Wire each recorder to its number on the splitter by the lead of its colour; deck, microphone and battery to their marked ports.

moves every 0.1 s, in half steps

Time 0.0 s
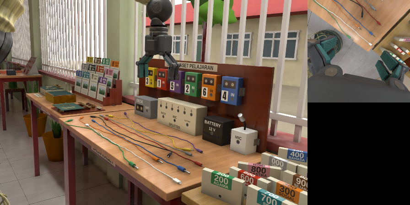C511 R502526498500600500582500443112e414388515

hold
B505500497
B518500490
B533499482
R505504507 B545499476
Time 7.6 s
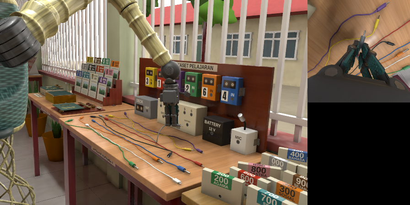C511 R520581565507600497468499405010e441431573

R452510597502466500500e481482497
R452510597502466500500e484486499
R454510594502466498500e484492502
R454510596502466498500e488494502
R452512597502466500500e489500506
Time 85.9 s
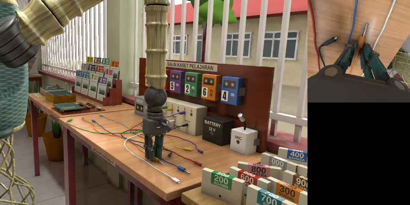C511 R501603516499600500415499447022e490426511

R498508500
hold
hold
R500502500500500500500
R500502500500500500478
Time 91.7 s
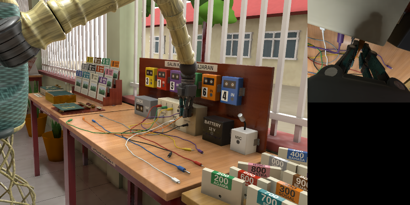C511 R540579596499600499558500418013e496439520

hold
R496498499500500500515
hold
hold
hold
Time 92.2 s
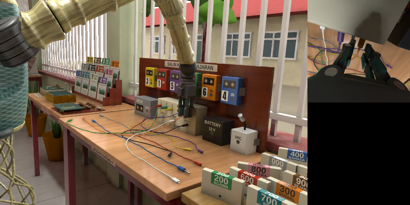C511 R540578595499600499558500418028e496439520

R498494498
R493482497
R480468487500506500500
R459460472500516500500
R446466454500526500532
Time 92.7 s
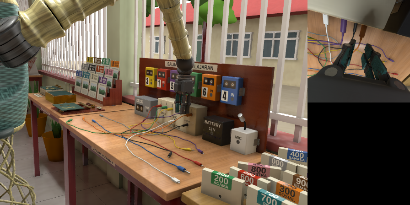C511 R534572591499600500551500414028e493432517

R450476437500534500500e471442470
R464492423500536500500e478454465
R480510410498536502500
R489520405498536502500
R495522404500536500500
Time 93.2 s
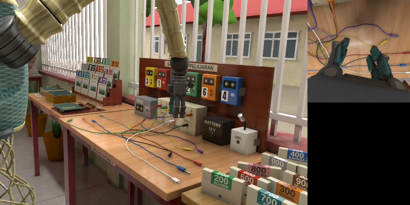C511 R527573568499600501520501402060e487420508

R495520402500538500500
R494520400498538500500
R495520404498536500500e500488472
R495522402498536500500e501492469
R497522401498536500500e502494471
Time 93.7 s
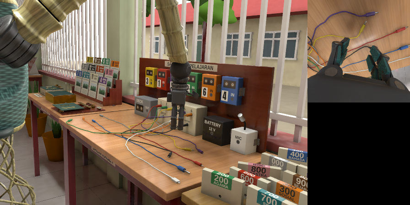C511 R526579541499600501484501401060e486416499

R495522402498536500500e502496473
R495522402498536500500e504496471
R495520404498536498500e506498471
R495522402498538500500e507502468
R495526402498536500500e509506468
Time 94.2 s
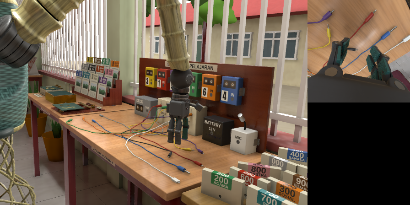C511 R525585514499600501451500413060e488416490

R494528410498534500500
R492530422498532500500
R492528438498526498500
R496520460500516498500
R497512480500508500500
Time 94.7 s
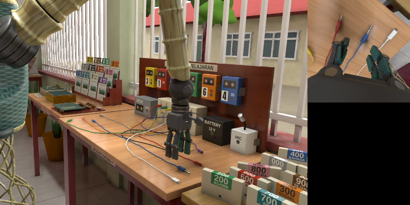C511 R523592497500600501432501426060e492419483

R497504492
R498500498498502500500
hold
hold
R498502500500502500466
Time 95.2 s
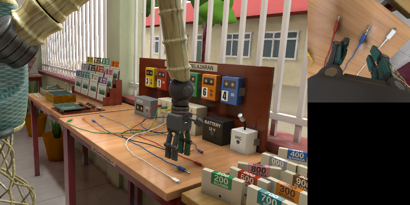C511 R523593496500600500431500427060e492420483

R498508500500506500500
R500516500500514500500
R500522500500520500500
R498530498500522498500
R498536498500520498500
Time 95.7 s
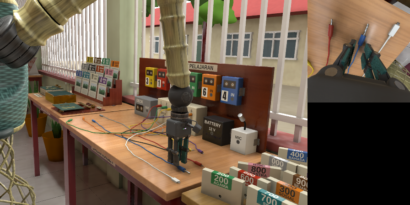C511 R523599496500600500421500439026e495424486

R498530500500512500500
R500522500500506500500
R500514500
R498508500
hold
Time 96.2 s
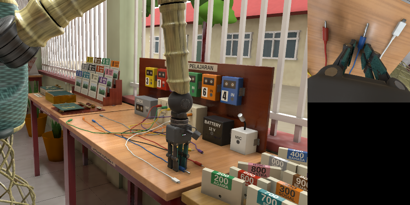C511 R523603496500600500418500442026e498429488

R498502500500500500490
R498502500500500500474
hold
hold
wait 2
R498490502
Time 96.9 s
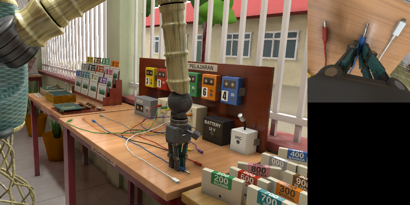C511 R523604496500600500418500442013e498429489

R499474504500496500500
R498450512500486500500
R496436525500478500500
R492440550500470500500
R488456575500466500500
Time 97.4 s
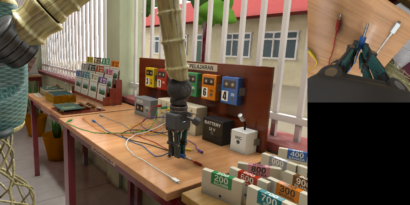C511 R522591502500600500428501431013e491419489

R486472591500464500500e478482542
R485482598500464502500
R483484598500464500500
R481484600500464500500
R482484602502464500500
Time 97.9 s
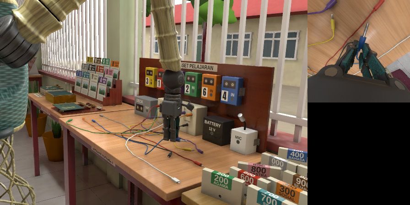C511 R518586525500600499452500412013e484415504

R484484602502464500500
R483486598502464500500
R483486600500464500500
R484484602500464500500e493506530
R482482602502464500500e496508525
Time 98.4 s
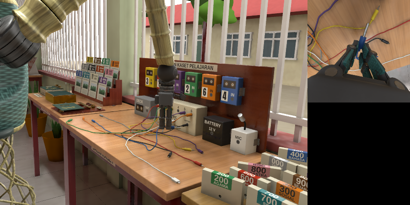C511 R513582556501600499489499401013e480416516

R483484598502466502500e496508527
R483486598502466502500e495512531
R484486602502464500500e495514531
R483484600502464500500e499516531
R483484598500464500500e501518530
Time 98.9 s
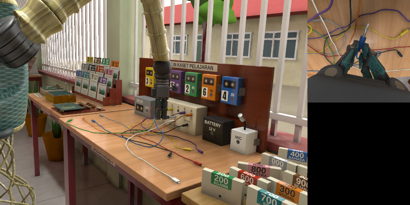C511 R509578583500600500522500402013e478419525

R487486597502464500500
R500494593502464500500
R515502585502466500500
R535512565502470500500
R548516547502476500500
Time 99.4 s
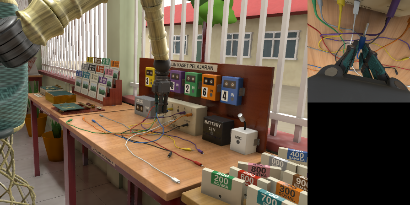C511 R511577606500600500552500415013e482429533

R543512530502486500500
R529506518502494500500
R511500508500498498500
hold
hold
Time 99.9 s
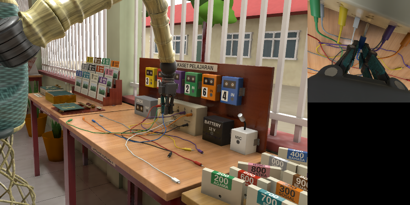C511 R517579611501600500558500418013e485434534

hold
hold
R503498506
R506496509
R509498509
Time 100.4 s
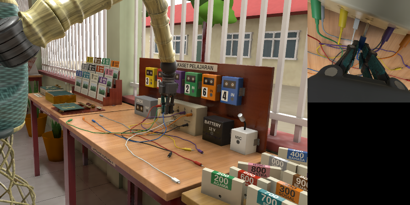C511 R518578612501600500558500418013e485435535

R511500508
R513500508
R514500510
R516498512
R516498512
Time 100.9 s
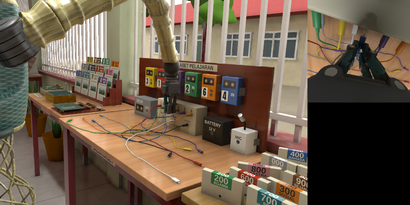C511 R522578614500600500558500418013e487437535

R518500513
R518500513
R518500513
R521500515
R518500513500500500500
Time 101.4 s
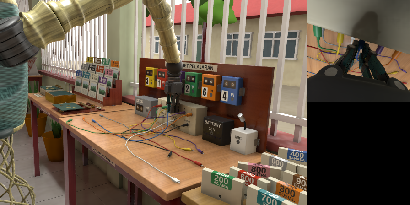C511 R525578617500600499558500418013e488440537

R518498513
R509498505
R497500496
R495498495502500498500
hold
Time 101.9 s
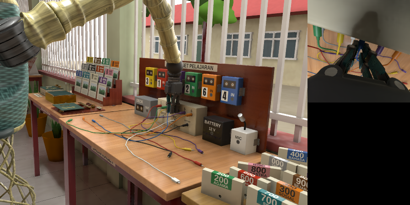C511 R525579617500600499558500419013e488440536

R495498497500500500500
hold
R498498500
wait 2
R498498498
R500498500
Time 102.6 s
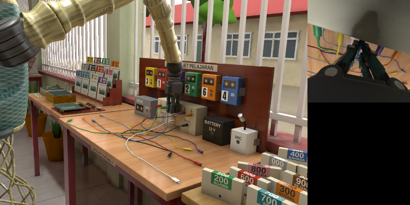C511 R525579617499600499558500419013e488440536

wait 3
R498498500500500500515
hold
hold
R500500500
hold
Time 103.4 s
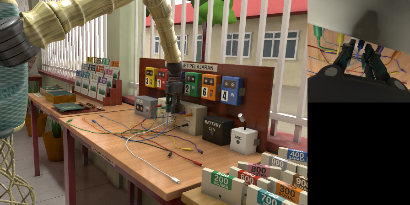C511 R525578617499600499558500419028e488440536

R495492497
R489478494
R471466482500492500500
R448460466500480500532
R426466469500472498500
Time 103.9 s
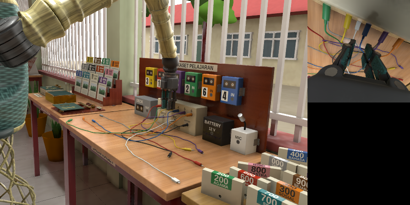C511 R517571612500600500566500425034e485433532

R409480486500466500500
R400498510500462500500e479478505
R397512530500464500500e478492526
R397520539500464500500
R397520542500464502500
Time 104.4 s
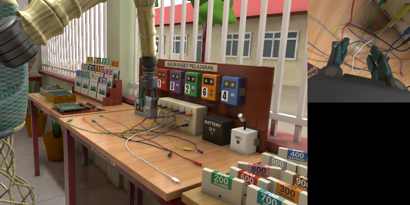C511 R490573617501600500587499451060e478426536

R399520542500466502500
R399520542500466500500
R397522542500464500500e469514549
R397522542500464502500
R399520542500464502500
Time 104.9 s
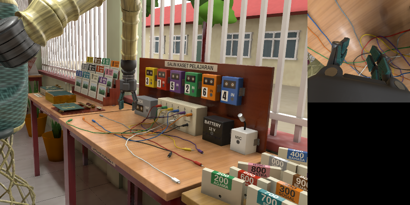C511 R463579628500600499598500482060e469429550

R399520542502466500500
R397520542502466500500
R397520542500464502500e467524550
R401520542500464502500e469528547
R401524542502466502500e463528548
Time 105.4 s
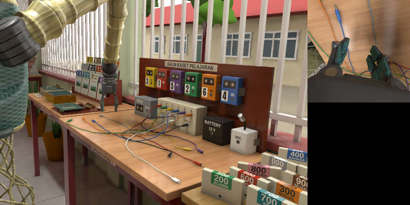C511 R435585640500600500599500516060e458434565

R403528538502466500500e461532549
R412530532500468500500
R435528524500476500500
R458522515502484502500
R481514505502490502500
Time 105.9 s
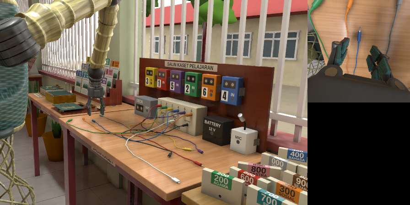C511 R417592647500600500592500538060e448442576

R494504501
hold
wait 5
R500500498
hold
hold
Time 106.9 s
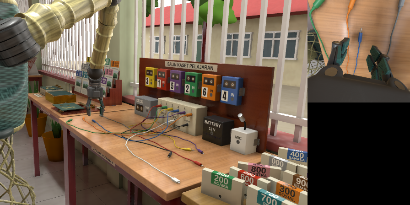C511 R417592647500600500592500539060e448442576

R500500500500500500463
R500504500500498500500
R500508502500494500500
R500518502500486500500
R500526502500482500500
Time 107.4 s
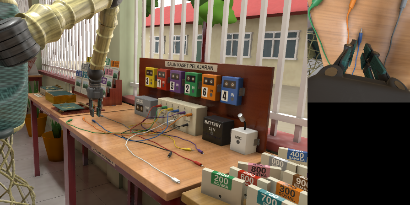C511 R417594647500600500591500542023e449444577

R500534502500482500500
R500538502500482498500
R500534500500488498500
R500522500500494500500
R500512500
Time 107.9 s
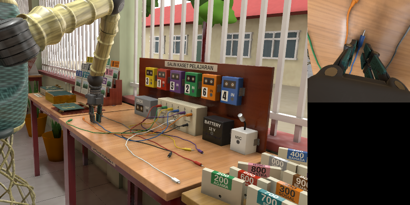C511 R417603647500600500583500555023e450451580

R500508498
hold
R498502500
R498502500500500500477
hold
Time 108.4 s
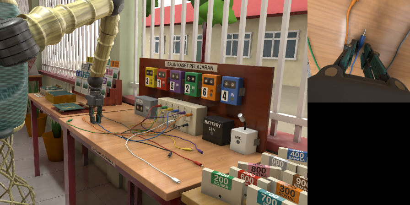C511 R417604647500600500583500555022e449452580

hold
hold
R500500500
hold
hold
R500488500
